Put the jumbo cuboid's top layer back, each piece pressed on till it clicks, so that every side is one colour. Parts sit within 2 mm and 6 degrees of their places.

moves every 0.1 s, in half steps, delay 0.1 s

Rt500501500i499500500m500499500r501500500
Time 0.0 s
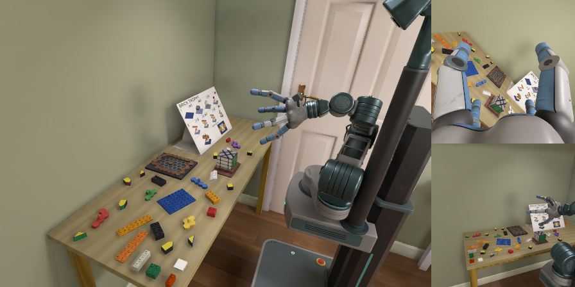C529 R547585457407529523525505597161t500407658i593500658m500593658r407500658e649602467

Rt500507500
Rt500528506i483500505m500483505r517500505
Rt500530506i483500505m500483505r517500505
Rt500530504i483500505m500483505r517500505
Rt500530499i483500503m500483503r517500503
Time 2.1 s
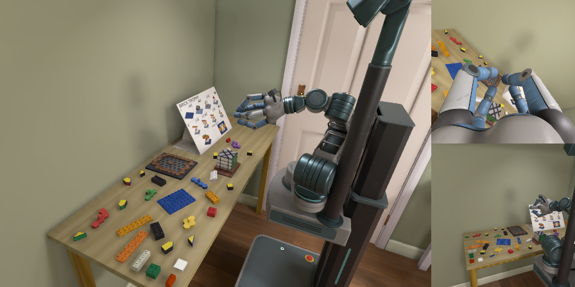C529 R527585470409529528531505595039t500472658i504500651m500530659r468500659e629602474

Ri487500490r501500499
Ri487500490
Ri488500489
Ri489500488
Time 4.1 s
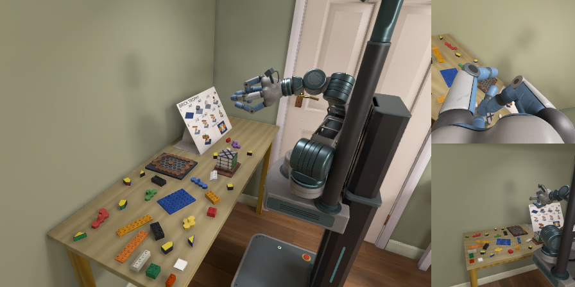C529 R527568471409529528531505595038t500472658i476500609m500529658r470500657e629584474

R500484500i500500494e500480504
Ri500500494
Ri501500494
Ri501500495
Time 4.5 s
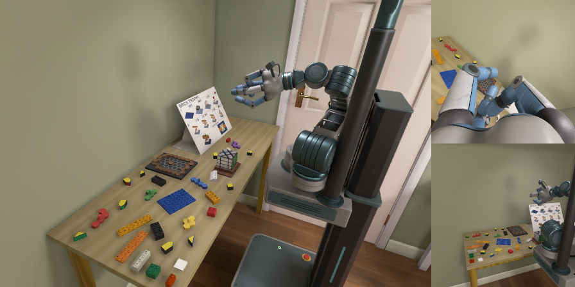C529 R527565470409529528531505595038t500472658i476500602m500529658r470500657e629582474

hold
hold
R484494492508498498500e498492492
R466488486516494496500e490482482
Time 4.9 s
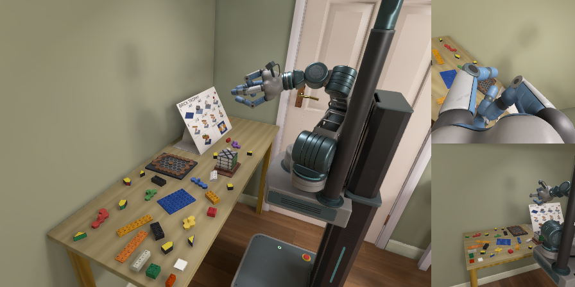C529 R526564470408529528530503595038t500472658i476500598m500529658r470500657e629581473

R446484478526490492500
R432482473534486488500
R416488469540482484500
R406496469542480482500
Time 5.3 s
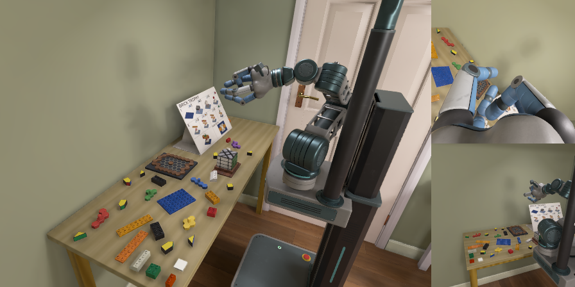C529 R512561464408530526520478595038t500472658i477500598m500529658r470500657e620572472

R404510475542476480500
R406522481542474476500e420454527
R410538489538472472500
R414550495536470470500
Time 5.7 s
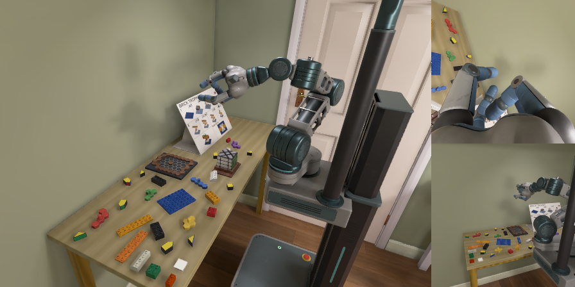C529 R492566459410539520497449586038t500472658i477500598m500529658r470500657e604561476

R428564505532466468500
R440574513526464466500
R454582522522464464500
R466588526518464462500
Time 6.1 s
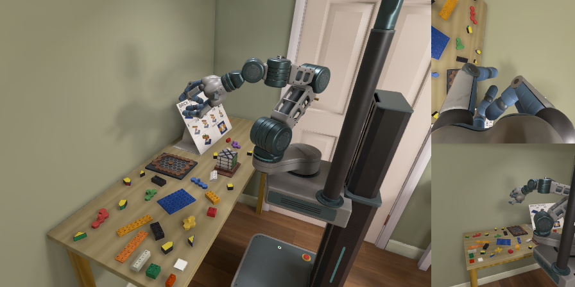C529 R478582461418557510464437569038t500472658i477500598m500529658r470500657e593552484

R482592530514464462500
R494594534510464464500
R508596534506464464500
R518596532502464466500
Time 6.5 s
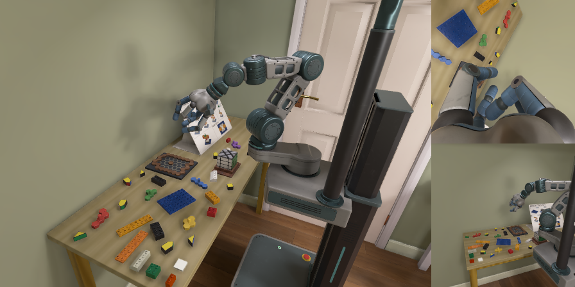C529 R476602468436576497433445550038t500472658i477500598m500529658r470500657e587542487

R528594532498466468500
R538590532494468468500
R546588530492470470500
R552586528490470472500
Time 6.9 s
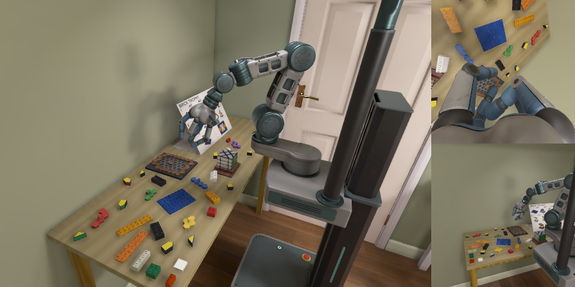C529 R484622474457589483413464532038t500472658i477500598m500529658r470500657e578536489

R558582524488472474500e448486538
R564578521486474476500e448492554
R570576517484474478500e450498560
R574572511484474480500e450506558
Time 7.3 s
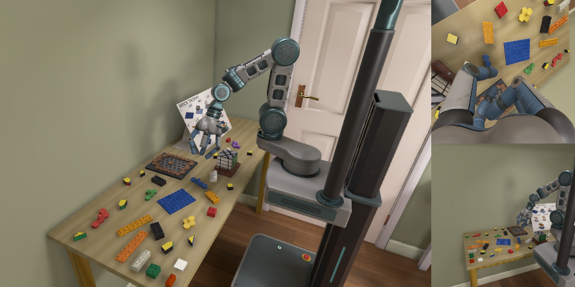C529 R498639478478592468403482516038t500472658i477500598m500529658r470500657e567534499

R578568507484472482500e454514556
R578564503482474484500e458524552
R572556499482476486500e464528544
R564546495484478488500e472530536
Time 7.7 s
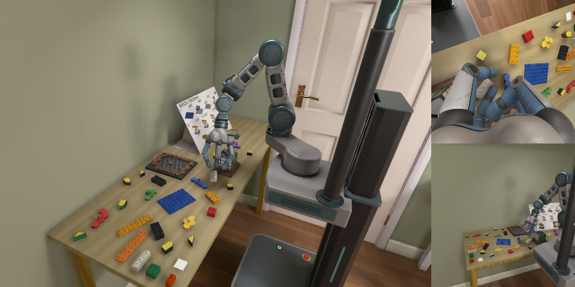C529 R515653478496589454400495498038t500472658i477500598m500529658r470500657e558538509

R554536490488480492500e478528526
R544530490490484494500e482524520
R532520492492488496500e484516512
R522514496494490496500e490514510
